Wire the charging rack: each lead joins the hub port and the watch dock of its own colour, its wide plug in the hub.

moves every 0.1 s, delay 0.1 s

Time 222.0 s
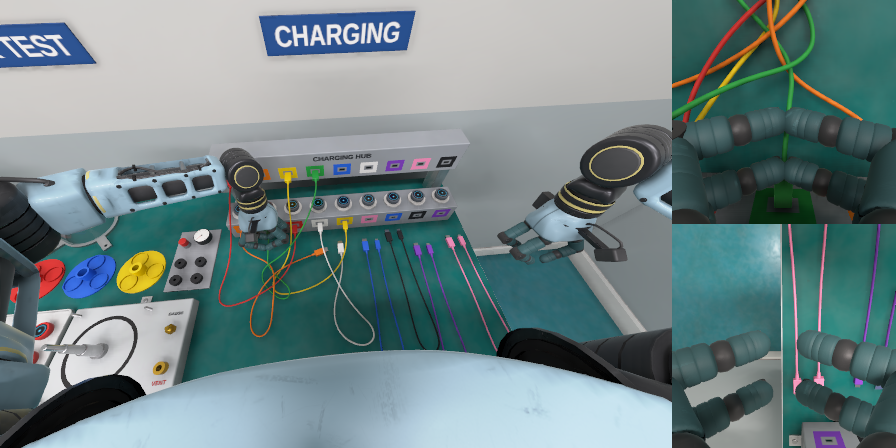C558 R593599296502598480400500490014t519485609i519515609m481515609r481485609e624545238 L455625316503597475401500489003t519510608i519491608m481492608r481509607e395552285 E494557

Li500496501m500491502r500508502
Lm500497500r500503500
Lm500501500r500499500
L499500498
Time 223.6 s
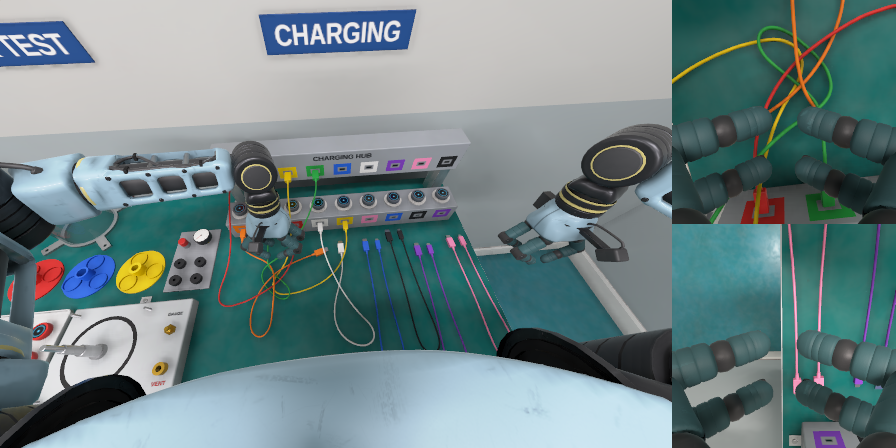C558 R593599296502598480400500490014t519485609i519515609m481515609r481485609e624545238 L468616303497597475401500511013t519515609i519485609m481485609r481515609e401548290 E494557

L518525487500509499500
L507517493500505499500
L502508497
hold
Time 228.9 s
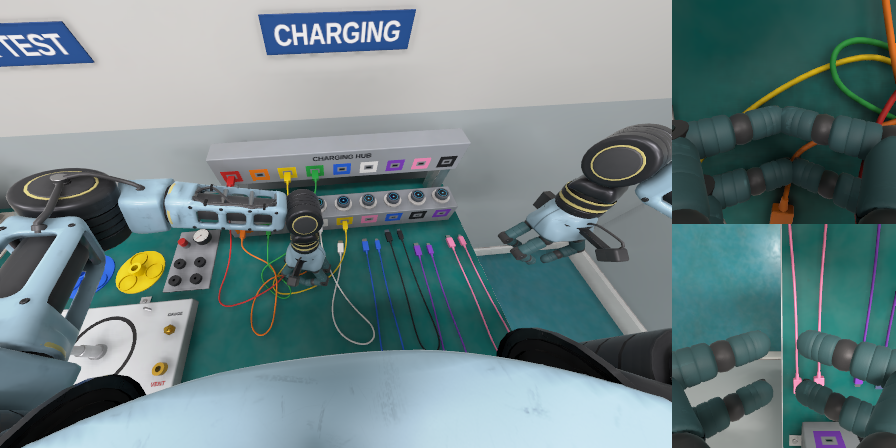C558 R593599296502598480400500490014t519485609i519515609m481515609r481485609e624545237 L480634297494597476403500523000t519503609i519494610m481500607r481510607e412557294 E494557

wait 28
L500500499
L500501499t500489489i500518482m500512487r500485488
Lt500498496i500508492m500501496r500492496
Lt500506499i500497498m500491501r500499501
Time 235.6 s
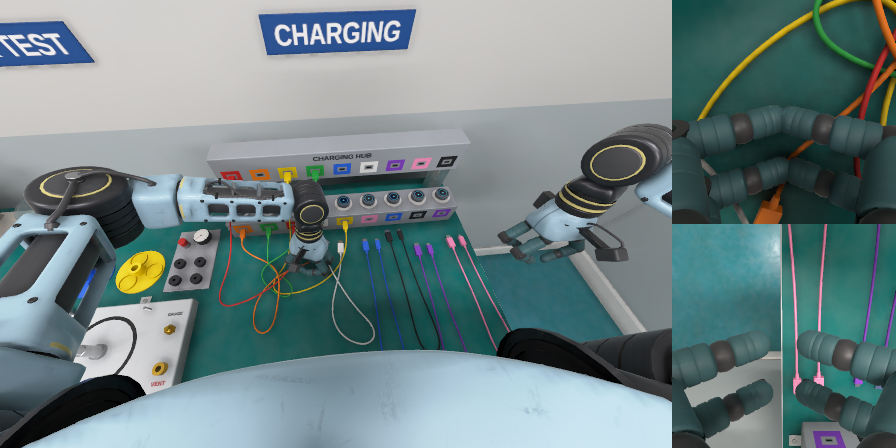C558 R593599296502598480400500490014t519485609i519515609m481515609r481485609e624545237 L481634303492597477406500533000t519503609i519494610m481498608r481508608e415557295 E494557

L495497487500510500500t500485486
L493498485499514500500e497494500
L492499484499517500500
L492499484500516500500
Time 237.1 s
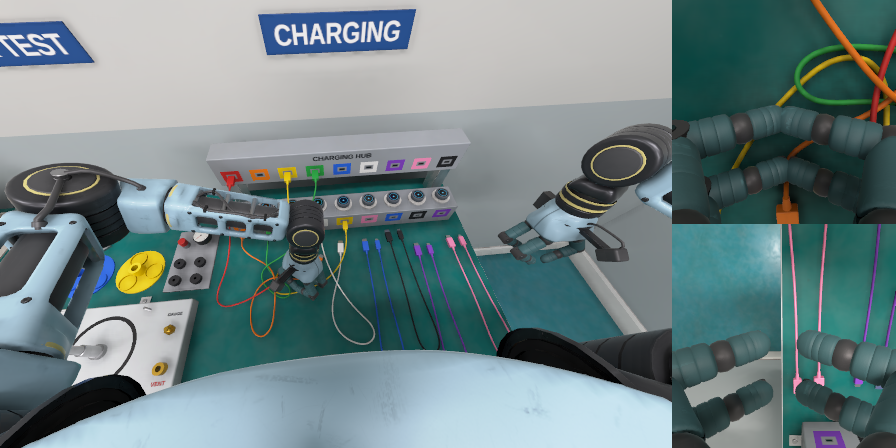C558 R593599296502598480400500490014t519485609i519515609m481515609r481485609e624545237 L477634293486597480419500558000t519503609i519494610m481498608r481507608e413556295 E494557

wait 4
Lt500490490i500517483m500513486r500485487
Lt500501496i500504493m500500495r500496496
Lt500510499i500493498m500489500r500506500
Lt500511500i500491499m500488500r500508501
Lm500491501
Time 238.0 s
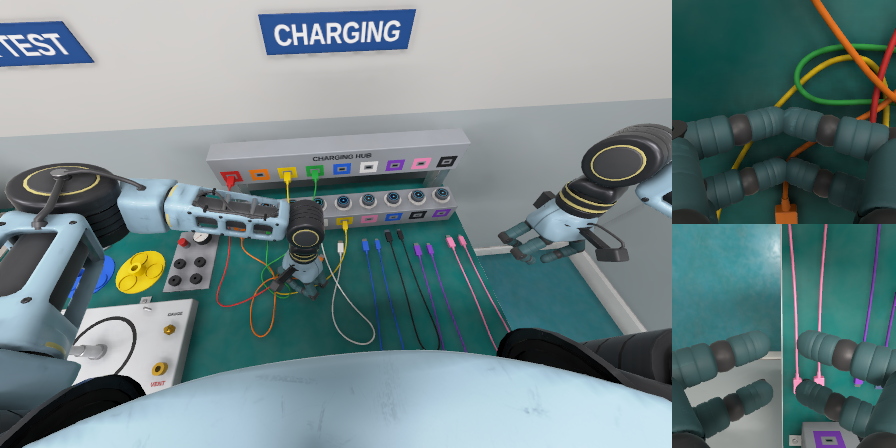C558 R593599296502598480400500490014t519485609i519515609m481515609r481485609e624545237 L477634293486597480419500558001t519509608i519492608m481492608r481509607e413556295 E494557

Lm500495501r500504502
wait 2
L499499499
L499498499r500501500
L500492500
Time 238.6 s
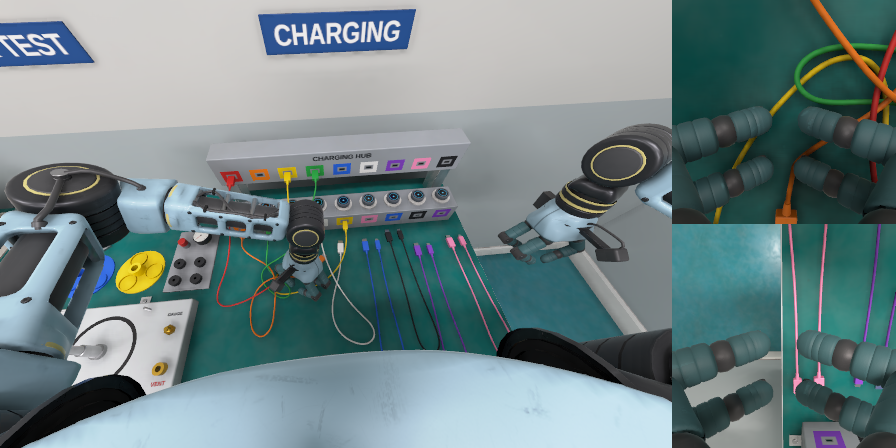C558 R593599296502598480400500490014t519485609i519515609m481515609r481485609e624545237 L477634293486597480419500558014t519515609i519485609m481485609r481514609e413555295 E494557

L502485502
L505482505
L508482508
L508488506
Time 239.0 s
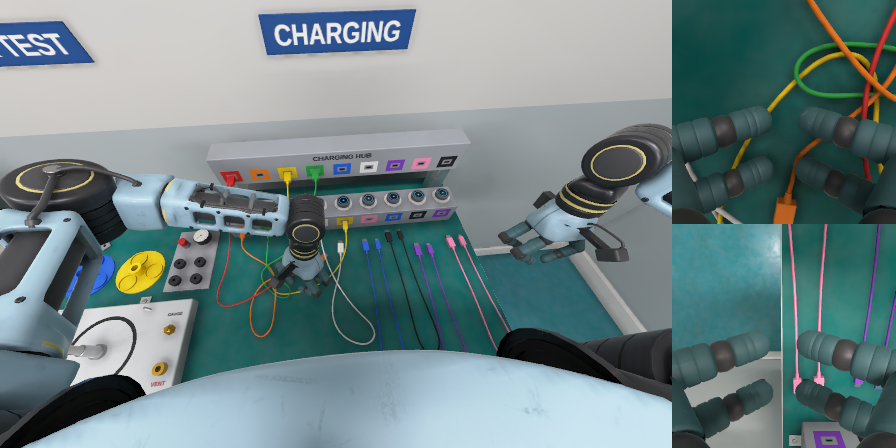C558 R593599296502598480400500490014t519485609i519515609m481515609r481485609e624545238 L478629294486597480419500558014t519515609i519485609m481485609r481515609e414553295 E494557

hold
L501498500
hold
hold
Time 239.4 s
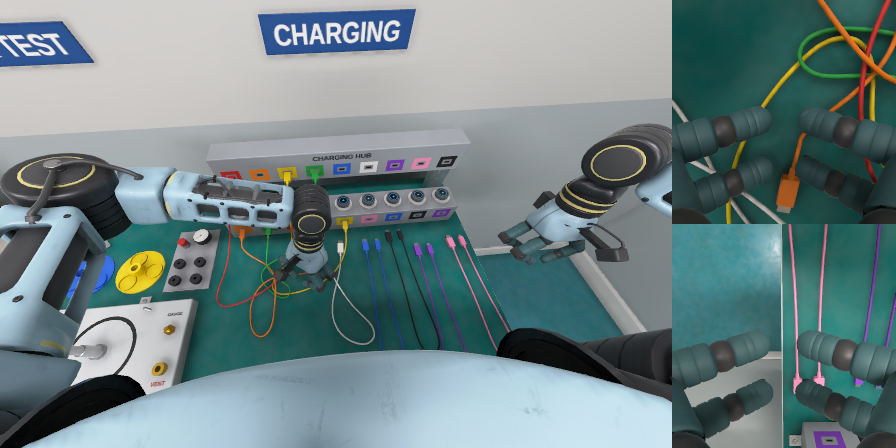C558 R593599296502598480400500490014t519485609i519515609m481515609r481485609e624545237 L480627296485597480419500558014t519515609i519485609m481485609r481515609e415553296 E494557

L499502504500505500500r500499500
L499505508501509501500t500496497i500506496m500506496r500494496
L500509513502513502500t500495500i500504500m500504500r500495500
L501511514502515502500t500496498i500506497m500506497r500494497
L501513512502512502500t500492494i500512491m500512491r500488491
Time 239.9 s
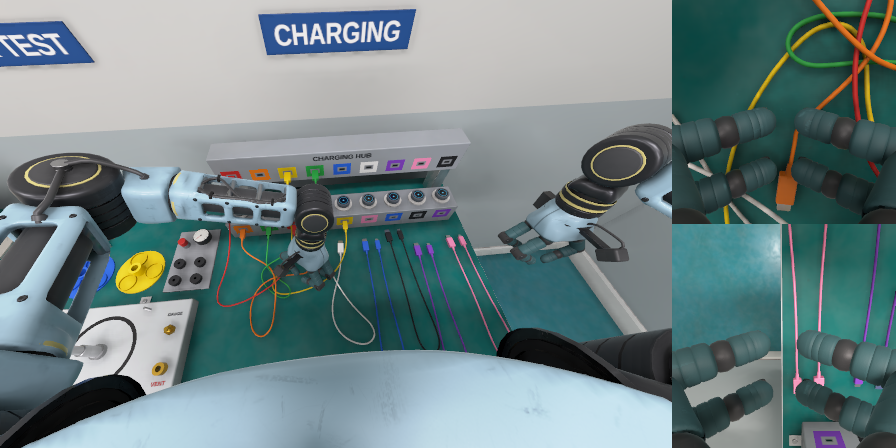C558 R593599296502598480400500490014t519485609i519515609m481515609r481485609e624545237 L480629299482597483425498567006t519512608i519489607m481489607r481511607e418553297 E494557

L501514507t500498499i500503499m500503499r500497499
L501512504501503500500t500495498i500507496m500507496r500492496
L502508502t500503505i500495506m500496505r500504505
Lm500496504
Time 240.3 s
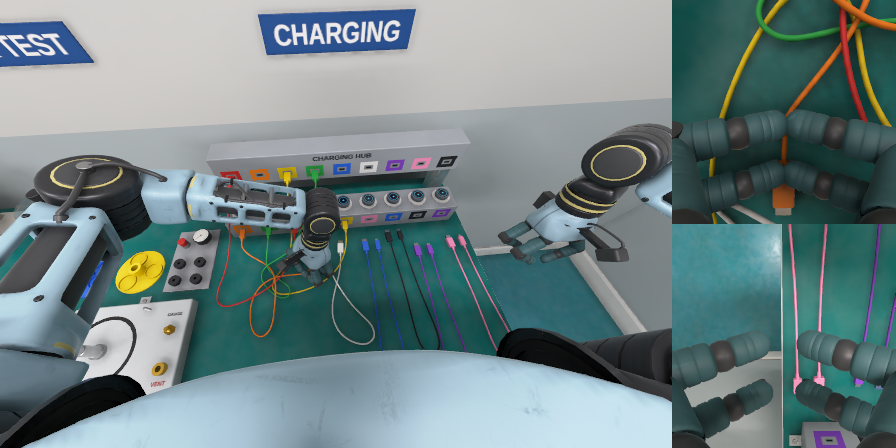C558 R593599296502598480400500490014t519485609i519515609m481515609r481485609e624545237 L480634302479597485432496573000t519507606i519495604m481494605r481506605e420555297 E494557

Li500495504
hold
Lt500495500i500504501m500504501r500496501
L499500499r500495500
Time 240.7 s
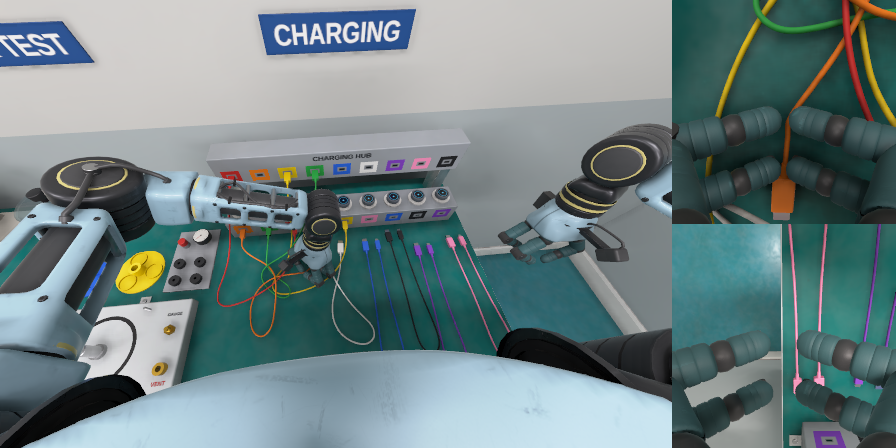C558 R593599296502598480400500490014t519485609i519515609m481515609r481485609e624545237 L481634302480597486432496573004t519510610i519490609m481490609r481510609e421556297 E494557

Lt500495499i500505500m500505500r500495500
Lt500495500i500505500m500500499r500501500
Lt500494499i500506499m500499499r500501499
L499499499t500494499i500506499
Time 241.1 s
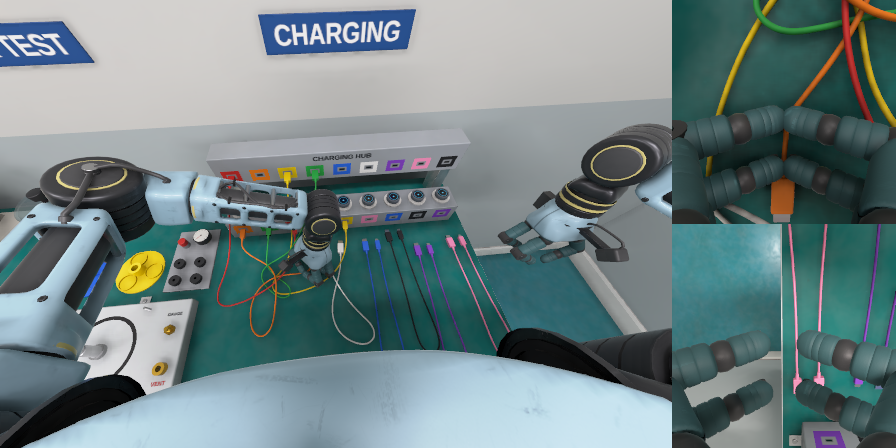C558 R593599296502598480400500490014t519485609i519515609m481515609r481485609e624545238 L481634302480597486432496573000t519506610i519494611m481493610r481508610e421556297 E494557

Lt500496496i500506495m500506497r500494497
Li500507494r500493497
L499498499
Lm500505497r500495497
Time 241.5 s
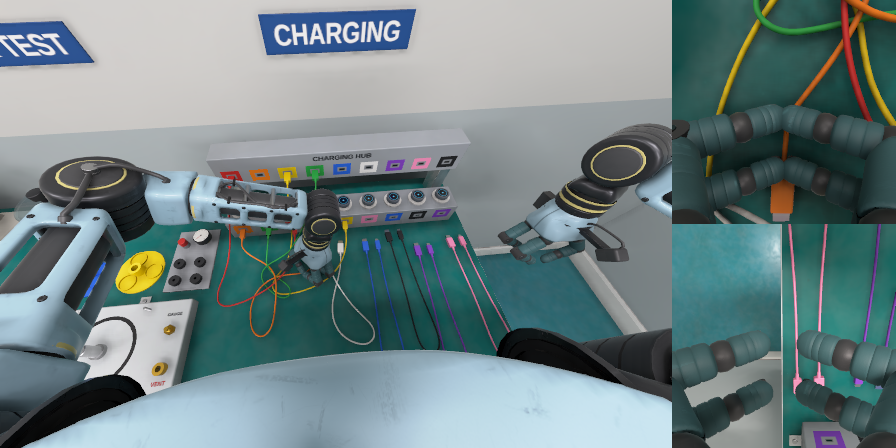C558 R593599296502598480400500490014t519485609i519515609m481515609r481485609e624545237 L481634302480597486432496573000t519505610i519494611m481494609r481506609e421555297 E494557

L499498499t500495496i500507494m500506496r500494496
L494497494i500508494e497494500
L488494488m500507496r500493496e489491498
L484485485499500499500t500494496i500509493m500508495r500492495e483488496
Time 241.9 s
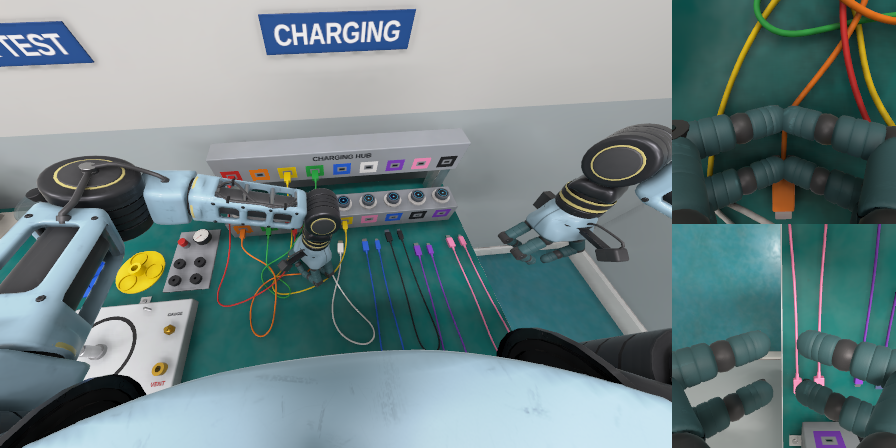C558 R593599296502598480400500490014t519485609i519515609m481515609r481485609e624545237 L480633301480597486432496573000t519505610i519494610m481494609r481506609e419554297 E494557

L484476484t500494495m500508494r500492494e479489494
L487471487498499498500t500493495i500510492m500509493r500491493e481486494
L491472491498499498500i500511492e486487495
L495481495t500493494i500511491m500510492r500490492e492491497
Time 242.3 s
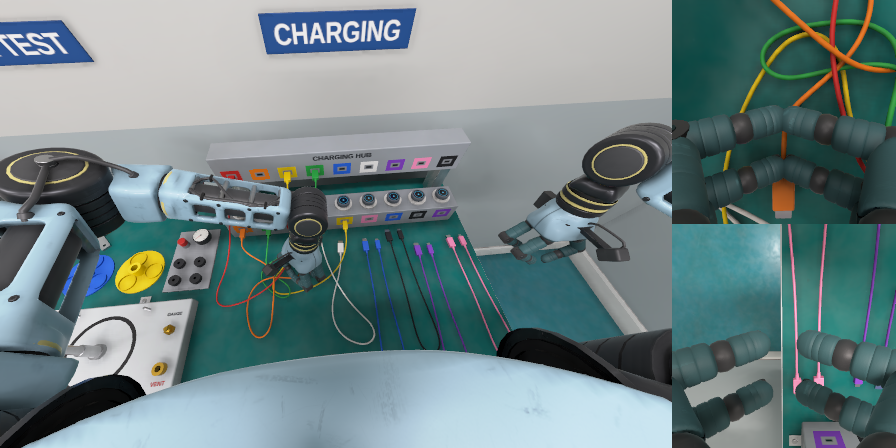C558 R593599296502598480400500490014t519485609i519515609m481515609r481485609e624545237 L475625297482597485431498573000t519505610i519494610m481494610r481506610e412549295 E494557

Li500512490r500490491e495498498
L499497498499500500500t500492494m500511491r500489491
L499500499i500513489m500512490r500489490
Lt500492494r500488490
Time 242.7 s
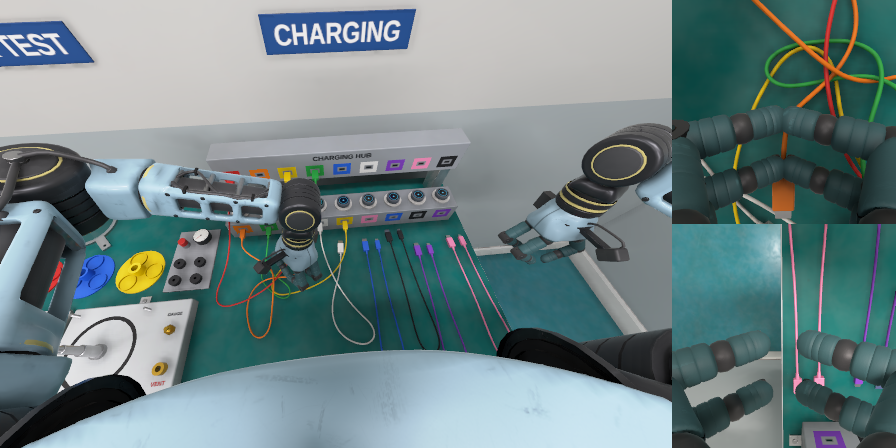C558 R593599296502598480400500490014t519485609i519515609m481515609r481485609e624545237 L474622296482597483431500572000t519505609i519494610m481494610r481505610e411549295 E494557

Lt500491493i500514488m500513489r500488489
Lr500487489
Lt500491492i500515487m500514488r500486488
Lt500490492r500486487
Li500516486m500515487
Lm500515486r500485486
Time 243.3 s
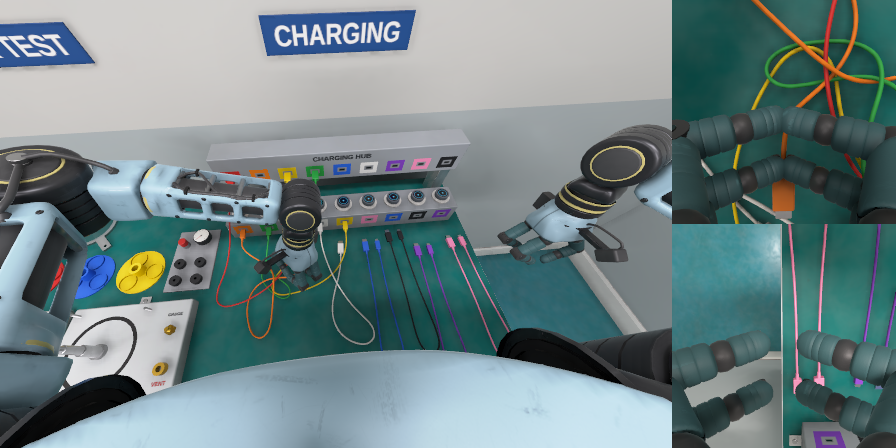C558 R593599296502598480400500490014t519485609i519515609m481515609r481485609e624545237 L474622296482597483431500572000t519504609i519495610m481494610r481505610e411549295 E494557

Lt500490491i500517485
Lt500489491i500517484m500516485r500484485
Lm500516484r500484484
Lt500489490i500518483m500517484r500483484
Lt500488490m500517483r500483483
Li500519482m500518483
Lt500488489i500519481m500518482r500482482
Lm500519481r500482481
Lt500487489i500520480r500481481
Lt500487488i500520479m500519480r500481480
Lm500520479r500480479
Li500521478
Lt500486487m500520478r500480478
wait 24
L499497499
L499488499
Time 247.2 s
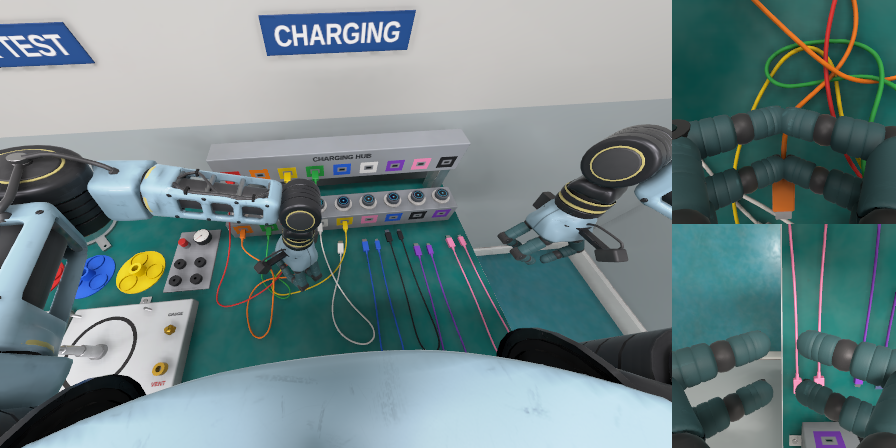C558 R593599296502598480400500490014t519485609i519515609m481515609r481485609e624545237 L474622296482597483431500572000t519504608i519495610m481494610r481505610e411549295 E494557

L499476500500499500500
L496466504500496500500
L491462509500491500500
L487467515500485500500
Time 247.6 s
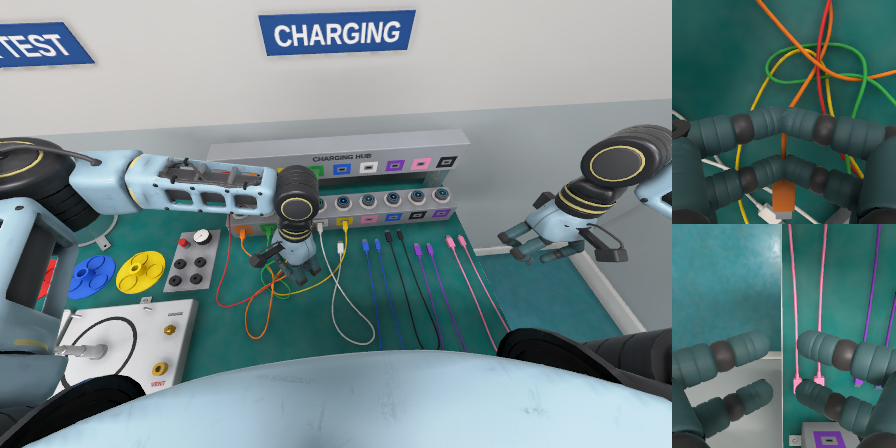C558 R593599296502598480400500490014t519485609i519515609m481515609r481485609e624545237 L473612297483597482428500569000t519504608i519495610m481494610r481505610e408545294 E494557

L483475519501481500500
L482483522501479501500e487490492
L482487522501479501500
L482488523501479501500
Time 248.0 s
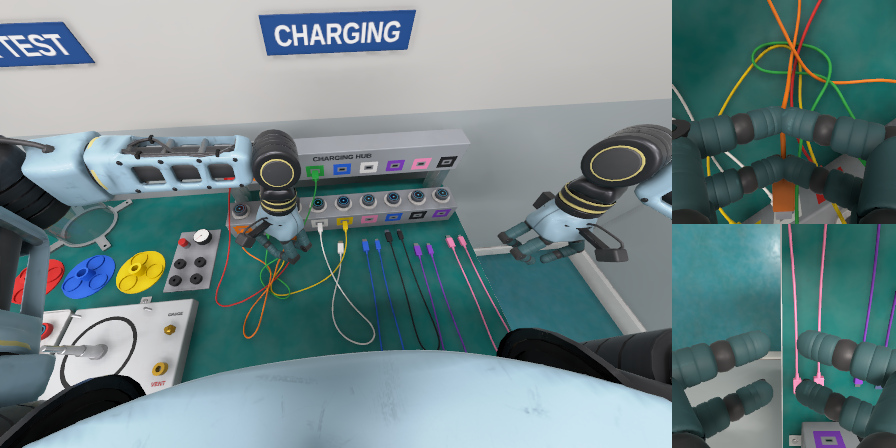C558 R593599296502598480400500490014t519485609i519515609m481515609r481485609e624545237 L468605305487597480413499550000t519504608i519495610m481494610r481505610e403541290 E494557

L482488523501479500500
L481488523501478501500
L481488523501478501500
L482488524501479501500
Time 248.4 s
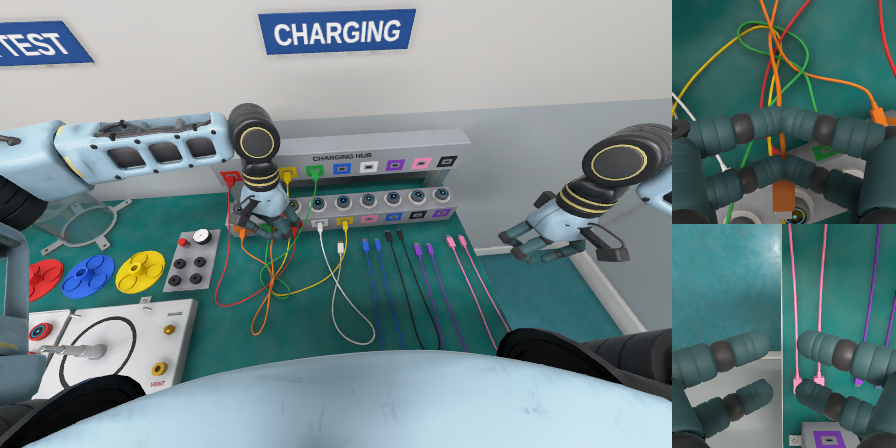C558 R593599296502598480400500490014t519485609i519515609m481515609r481485609e624545237 L462600313492597478403498526000t519504608i519495610m481494610r481505610e399539288 E494557

L482488525501479501500
L482490526501479501500
L483492526501480501500e500494499
L486497525501484501500
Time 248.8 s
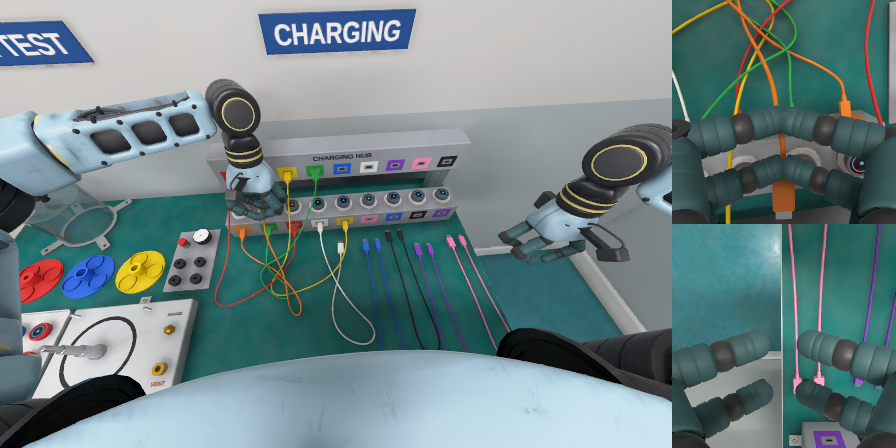C558 R593599296502598480400500490014t519485609i519515609m481515609r481485609e624545237 L456597322497597477400497501000t519504608i519495610m481494610r481505610e398538287 E494557

L490501523501489500500
L494503515501494500500
hold
hold
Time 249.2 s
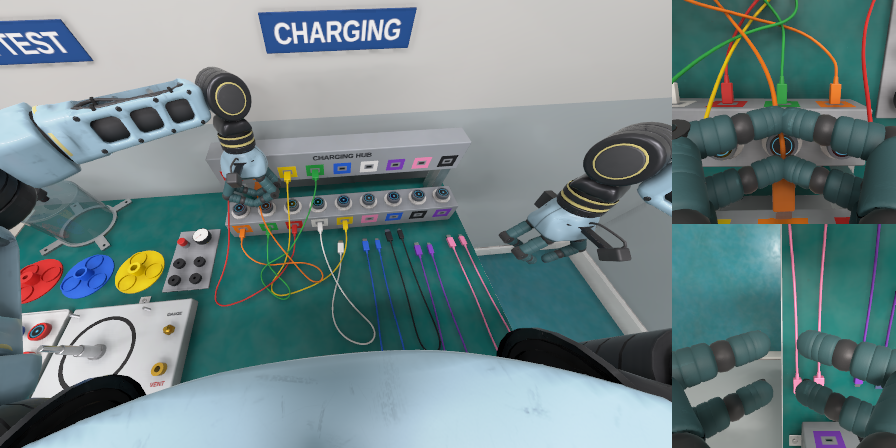C558 R593599296502598480400500490014t519485609i519515609m481515609r481485609e624545237 L453597329499597477401497490000t519504608i519495610m481494610r481505610e399538288 E494557

L499499499
L499499499
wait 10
L499500505499501500500
L499499511497502501500
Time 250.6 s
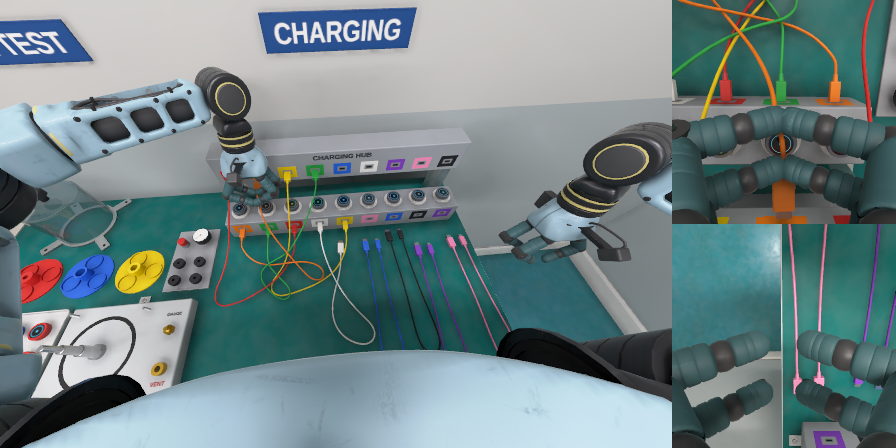C558 R593599296502598480400500490014t519485609i519515609m481515609r481485609e624545237 L453597329499597477400497491000t519504608i519495610m481494610r481505610e400538288 E494557

L498499512
L499500509
L499500507500500500500
L498500506
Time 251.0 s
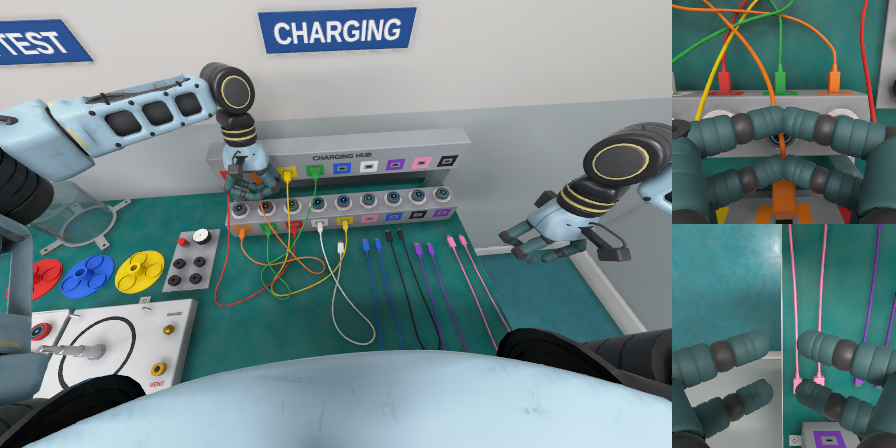C558 R593599296502598480400500490014t519485609i519515609m481515609r481485609e624545237 L453597333498597474400496492000t519504608i519495610m481494610r481505610e403538290 E494557

L498499508
L498499511
L498499514
L497500515
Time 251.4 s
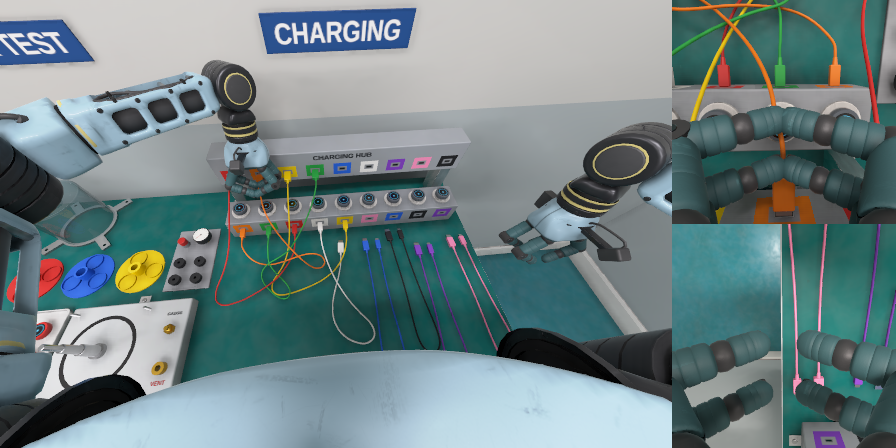C558 R593598296502598481400500490014t519485609i519515609m481515609r481485609e624545238 L453597336498597474400496492000t519504608i519495610m481494610r481505610e405539292 E494557

L498500513
L498500510
L498500506
L499501502
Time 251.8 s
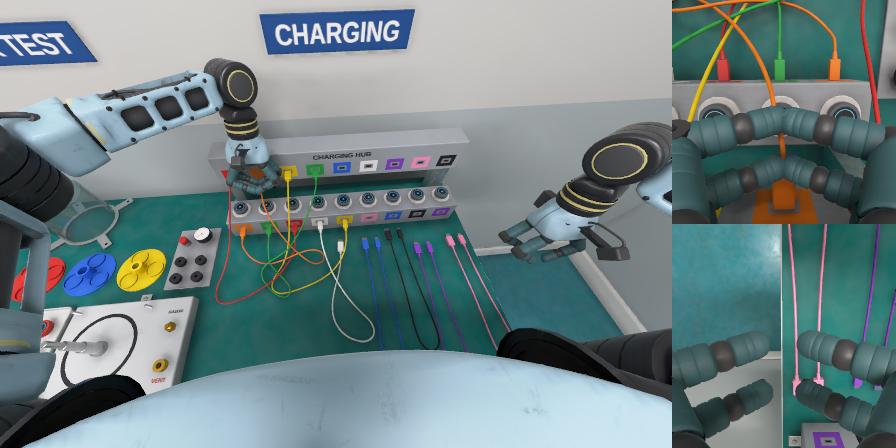C557 R593598297502598481400500490014t519485609i519515609m481515609r481485609e624545240 L453597338498597474400496493000t519504608i519495610m481494610r481505610e406539294 E494557

L499501500
L499500498
hold
hold
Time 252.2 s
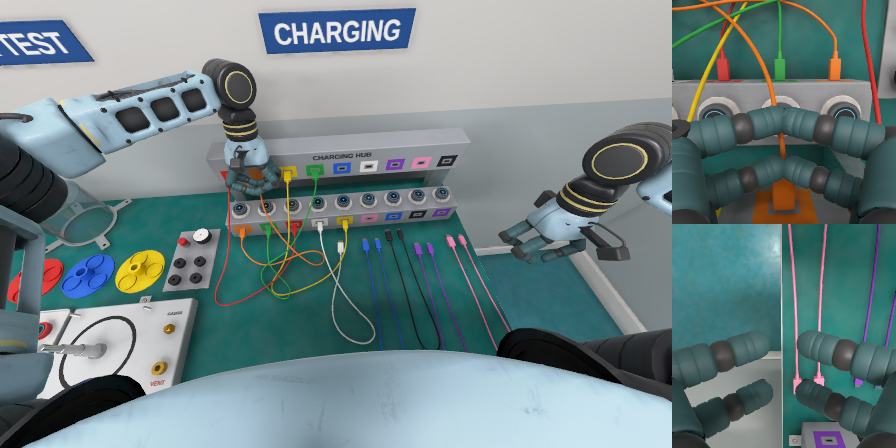C558 R593599296502598480400500490014t519485609i519515609m481515609r481485609e624545238 L453597336498597475400496492000t519504608i519495610m481494610r481505610e405539291 E494557

L499500501
L499500502
hold
hold
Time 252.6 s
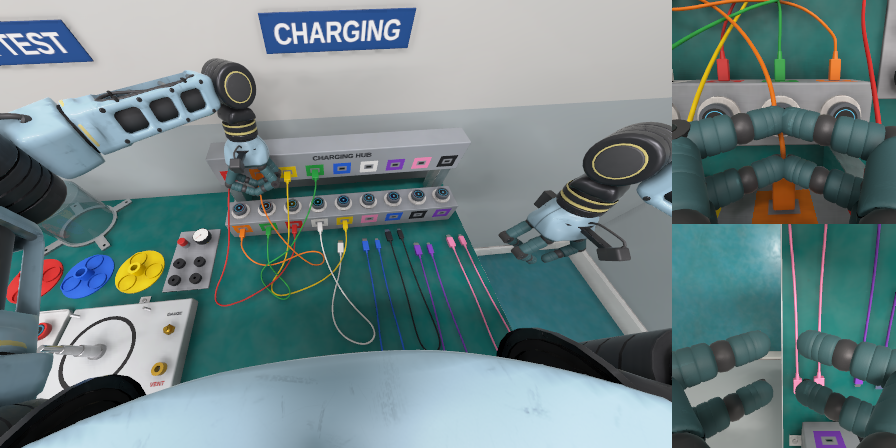C558 R593598296502598480400500490014t519485609i519515609m481515609r481485609e624545238 L453597336498597475400496492000t519504608i519495610m481494610r481505610e405539292 E494557

L499500502
hold
hold
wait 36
R491505499 Lt500488488i500520479m500519479r500481479
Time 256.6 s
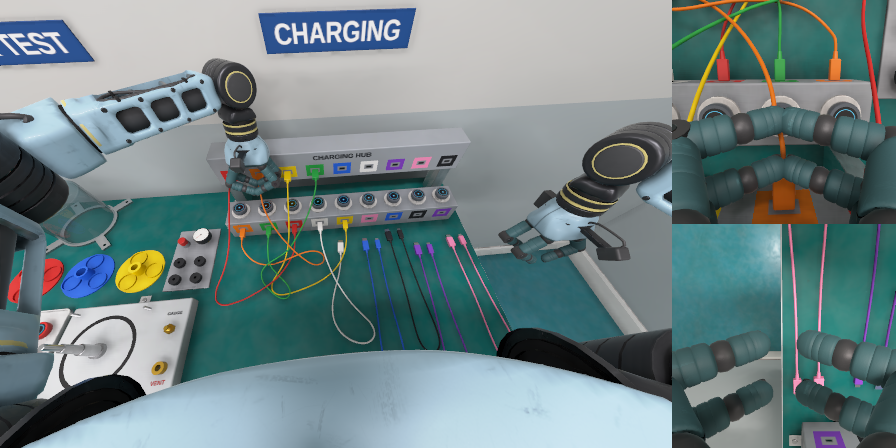C558 R593599296502598480400500490014t519485609i519515609m481515609r481485609e624545238 L453597337498597475400496492000t519504608i519495610m481494610r481505610e405539292 E494557

R482512499499501500500 Lt500495494i500511488m500511488r500489488
R470520499 Lt500505499i500498496m500498496r500502496
R462526499498501500500 L499499501t500511501i500490499m500491499r500509499
R458530498498502500500 Lm500490500r500511500
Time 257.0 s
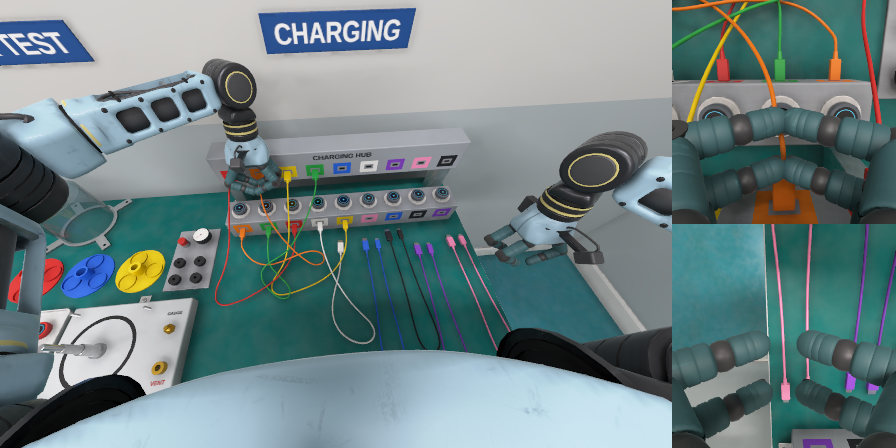C558 R585605296502598479400500491014t519485609i519515609m481515609r481485609e625545244 L453597337498597475400496492000t519509608i519493608m481493607r481507607e405539292 E494557

R456531497498502500500 L499497497m500489502r500511502
R456530496498502500500 L498492489m500492501r500508501
R458528496 L497487479m500498501r500502501e487490491
R465523496499501501500 L490486468m500501500r500499500e475491482
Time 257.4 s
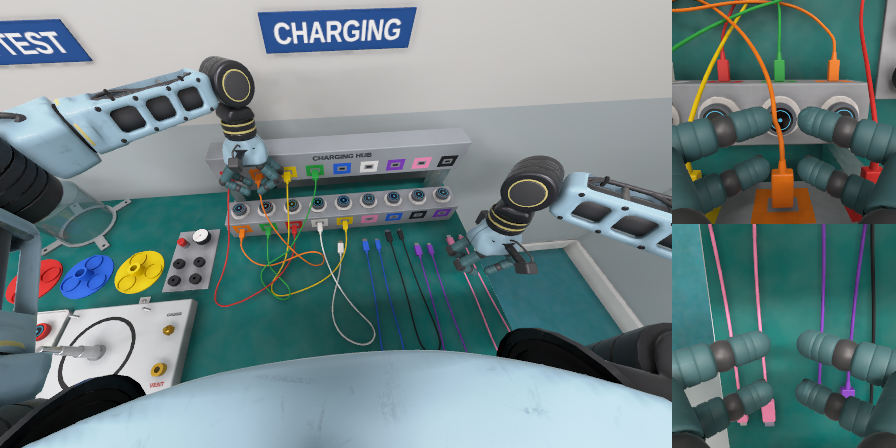C558 R570616295502597476400501493014t519485609i519515609m481515609r481485609e623547256 L452595334498597475400496492014t519515609i519485609m481482609r481518609e403538290 E494557

R473518497499501501500 L482489459501500499500e467493475
R484510498 L474493454m500502500r500498500
R492504499 L469497452501500499500
L467499451
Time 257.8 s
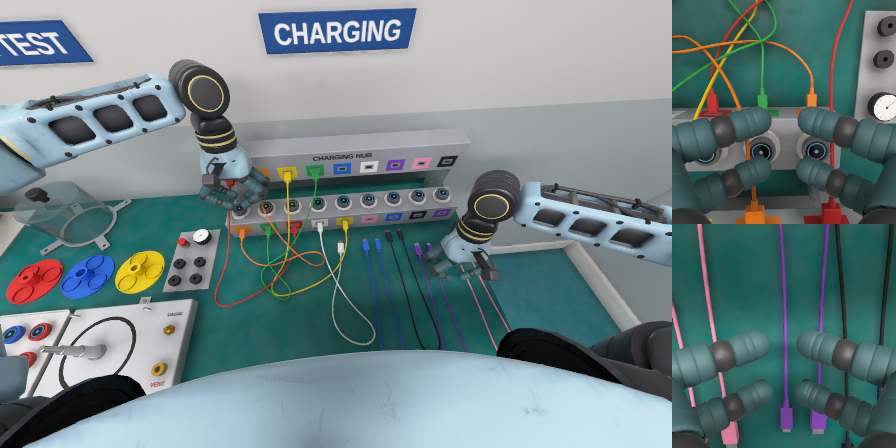C558 R563620295502597475400500494014t519485609i519515609m481515609r481485609e621550263 L445592319499597477400497492014t519515609i519485609m481485609r481516609e390536279 E494557

L467500451500499499500
L467500451500499499500
L467500451
L467500451500500499500
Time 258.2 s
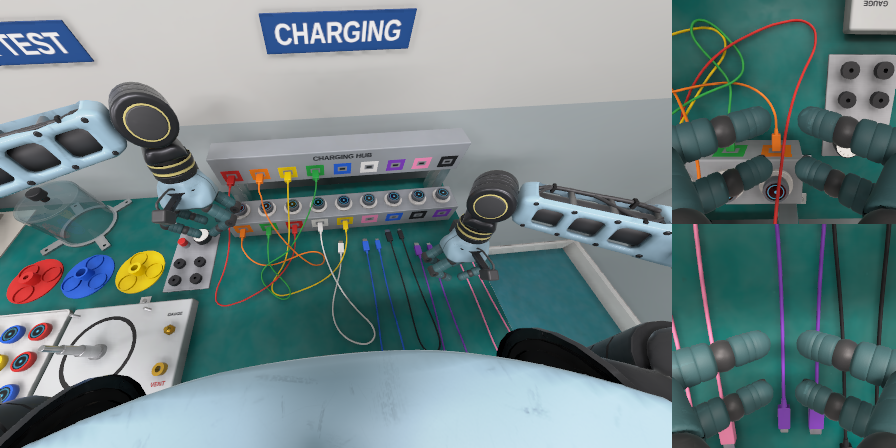C558 R563621295501597475400500494014t519485609i519515609m481515609r481485609e622550263 L434592303501598479400499491014t519515609i519485609m481485609r481515609e378539262 E494557

L468500451500500499500
L468500452501500500500
R500500499 L470500454501500500500
L475500462
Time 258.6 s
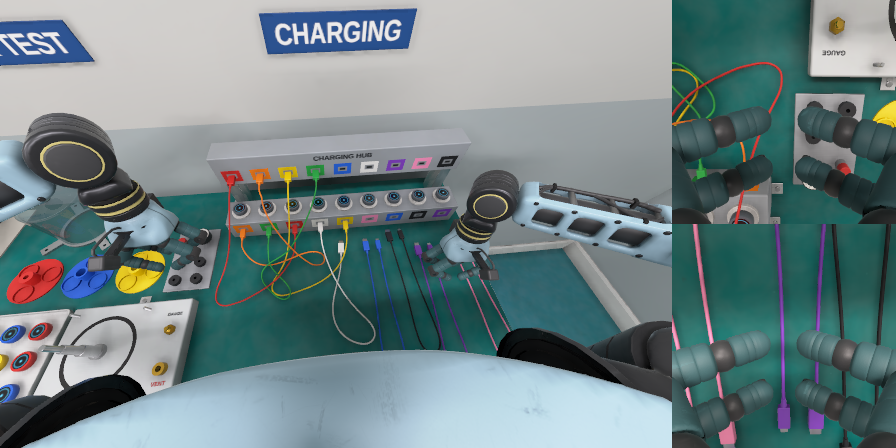C558 R563620295501597475400500494014t519485609i519515609m481515609r481485609e622550264 L423592287502598481400500491014t519515609i519485609m481485609r481515609e371543241 E494557

L481500471
L488500482499500500500
hold
hold
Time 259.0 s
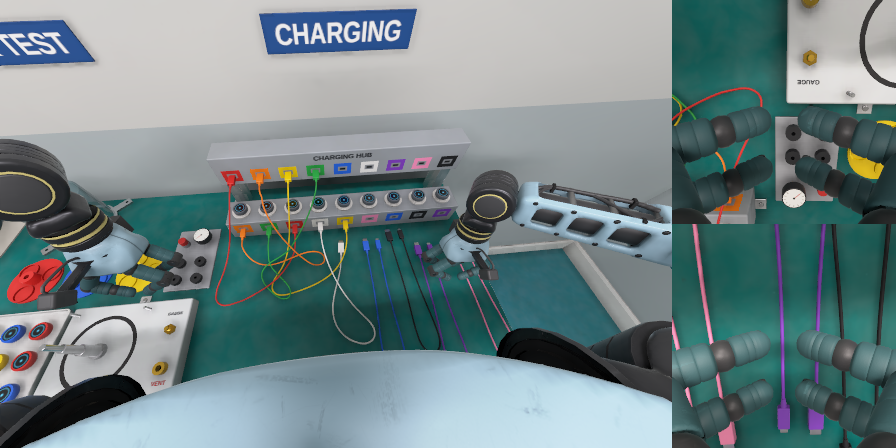C558 R563621295501597475400500494014t519485609i519515609m481515609r481485609e622550264 L418592280502598481400500491014t519515609i519485609m481485609r481515609e370545230 E494557

L500500499
hold
hold
hold
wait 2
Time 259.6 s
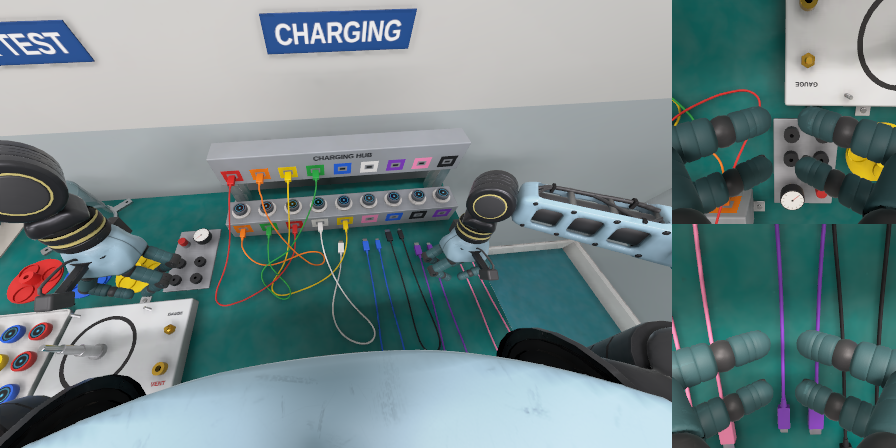C558 R563621295501597475400500494014t519485609i519515609m481515609r481485609e622550264 L417593280502598480400500491014t519515609i519485609m481485609r481515609e370545230 E494557

hold
R500506506500500501500t500502499i500497499m500497499r500502499
R499513514500501503500t500506496i500490494m500490494r500510494
R499519520500501504500t500502499i500496498m500496498r500504498
R499521521500500504500t500507496i500490493m500490493r500511493
R499521519501500504500t500501501i500499501m500499501r500501501
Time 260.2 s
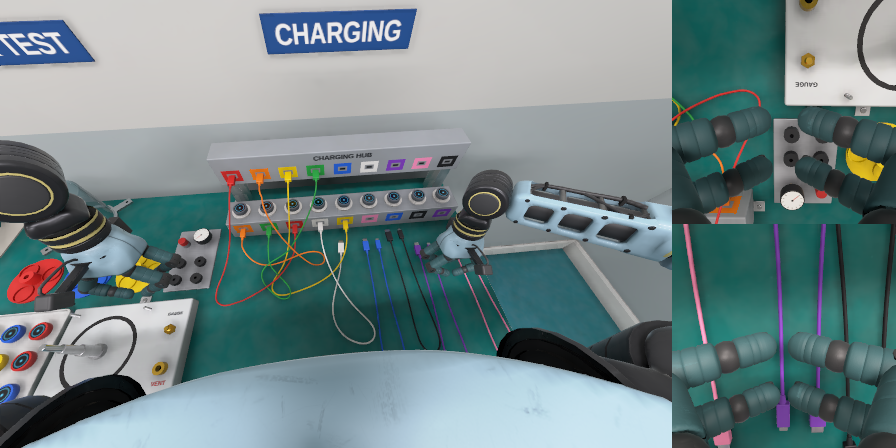C558 R563625300498597474400497495004t519489607i519509606m481509606r481491606e620551268 L417593280502598480400500491014t519515609i519485609m481485609r481515609e370545230 E494557

R499520516501500503500t500506497i500491495m500491495r500509495e494503513
R500518511t500500501i500500502m500499502r500501502
R500516506t500498503i500505504m500504504r500496504
R500512503
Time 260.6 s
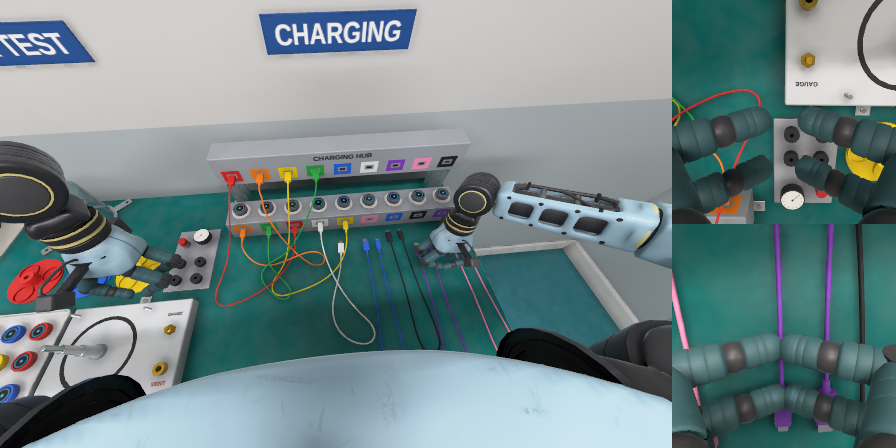C558 R562633305495597474400494495000t519492606i519505605m481506606r481494606e618553272 L417593280502598480400500491014t519515609i519485609m481485609r481515609e370545230 E494557

R500507503i500504503
R500503502
hold
Rr500497502 L501500500
